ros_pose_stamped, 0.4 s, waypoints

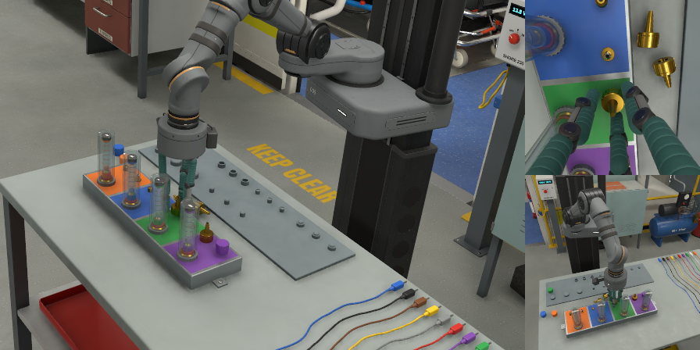R 604 165 59, 1 -1 -100, -70 -71 0, 33. Base. Camera 1232 1496 990, -46 -74 -50, -87 48 9
pose: {position: {x: 0.6035, y: 0.1646, z: 0.0591}, orientation: {x: 0.926, y: -0.378, z: 0.007, w: 0.001}}
gripper: {position: 0.0334}
base: {forward: 0.0000, left: 0.0000, turn_left: 0.000}

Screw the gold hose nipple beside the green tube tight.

pose: {position: {x: 0.6032, y: 0.1641, z: 0.0588}, orientation: {x: 0.995, y: -0.099, z: 0.003, w: 0.001}}
